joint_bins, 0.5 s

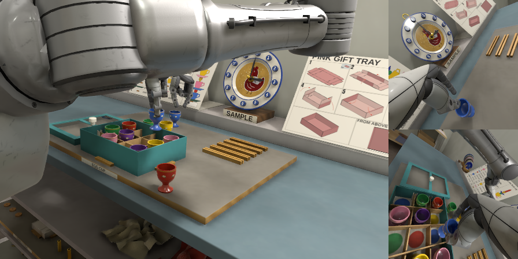R joints 84 57 -71 113 -111 63 -138, 563 -62 141, 5 -7 -100, 79 61 0, 21, tips 14 25 134, 17 76 135, 7 49 67, -11 47 60. L joints 86 21 -71 50 88 -54 -2, 840 -21 102, -2 1 -100, -68 73 2, 5, tips 16 -35 135, 17 -66 136, 7 -47 80, -11 -43 72. Torso joints 629. Camera -190 -458 349, 90 33 -29, 36 -93 7

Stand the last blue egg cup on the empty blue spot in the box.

124 128 126 136 113 126 135 14 128 128 128 128 128 128 128 128 128 128 128 128 126 128 128 128 127 129 128 14 128 128 128 128 128 128 128 128 128 128 128 128 128
